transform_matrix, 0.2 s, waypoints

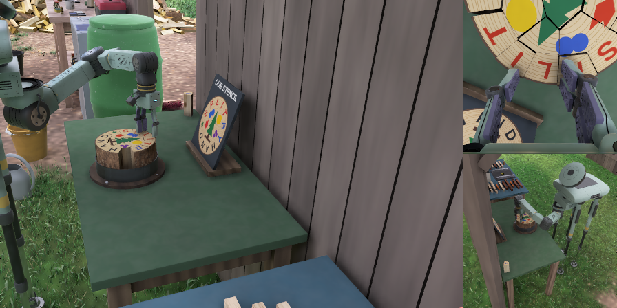R 612 -142 143, 0 0 -100, -46 89 0, 56. Base. Camera 232 -1570 775, 40 80 -44, 90 -43 4
matrix: -0.890 -0.456 -0.004 0.612 -0.456 0.890 -0.002 -0.142 0.004 0.000 -1.000 0.143; gripper: 0.056
base: 0.000 0.000 0.000

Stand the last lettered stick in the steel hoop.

matrix: -0.891 -0.455 -0.003 0.611 -0.455 0.891 -0.002 -0.142 0.004 -0.001 -1.000 0.168
